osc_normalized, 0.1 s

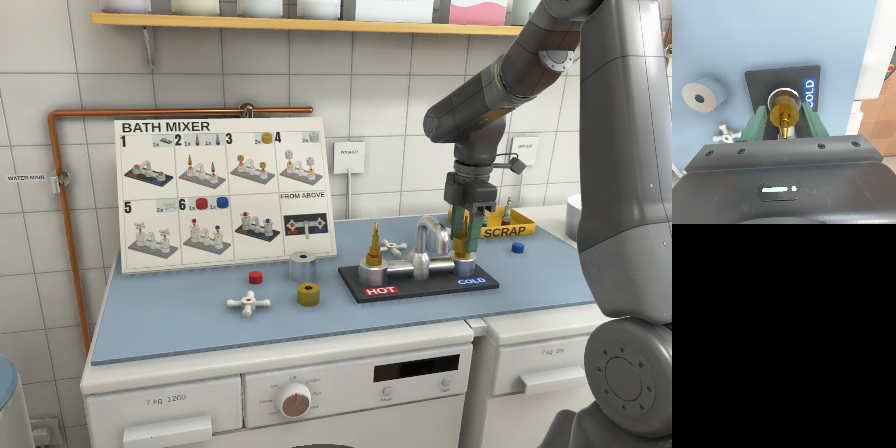R 422 -323 86, 0 0 -100, -79 62 0, 50. Base. Camera 71 589 471, 54 -76 -36, -81 -59 3

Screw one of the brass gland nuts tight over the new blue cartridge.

[0.003, 0.001, -0.002, 0.000, -0.001, 0.036, 0.09, 0.000, 0.000, 0.000]
